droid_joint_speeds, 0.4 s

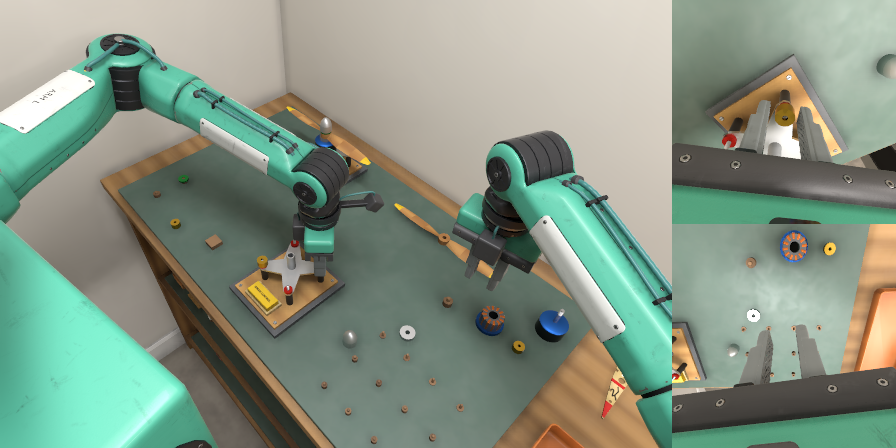R joints 83 48 -74 107 89 -102 59, 563 -239 215, -1 0 -100, -2 -100 0, 25. L joints 89 23 -101 106 85 -79 -149, 511 27 87, 0 0 -100, -80 -60 0, 29. Torso joints 682. Base. Camera 109 -305 769, 54 40 -74, 61 -79 1

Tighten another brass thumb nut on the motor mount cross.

[0.01, 0.00, 0.01, 0.00, 0.01, -0.01, 0.00, 0.78, 0.03, 0.00, 0.00, 0.02, 0.01, 0.01, 0.51, 0.74, -0.009, 0.000, 0.000, 0.000]
